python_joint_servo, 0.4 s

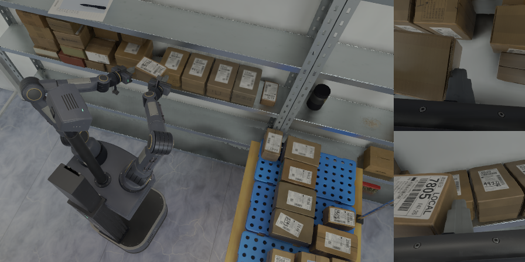R joints -4 12 29 113 71 -31 101, 547 -65 1253, 92 19 -34, 18 -98 -6, 0. L joints 15 1 42 120 72 -24 -79, 514 112 1254, 93 -17 -34, 15 99 -7, 0. Torso joints 574. Base. Camera -313 -702 2583, 43 22 -87, 49 -87 2
right.servo_j([-0.063, 0.205, 0.515, 1.976, 1.231, -0.534, 1.756])
right.gripper.move(0.000)
left.servo_j([0.270, 0.022, 0.733, 2.101, 1.251, -0.412, -1.375])
left.gripper.move(0.000)
torso.move(0.574)
base.move(0.000, 0.000, 0.000)

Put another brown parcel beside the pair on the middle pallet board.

right.servo_j([-0.066, 0.207, 0.523, 1.977, 1.224, -0.516, 1.761])
left.servo_j([0.264, 0.034, 0.740, 2.096, 1.238, -0.405, -1.369])
base.move(0.001, -0.002, -0.008)
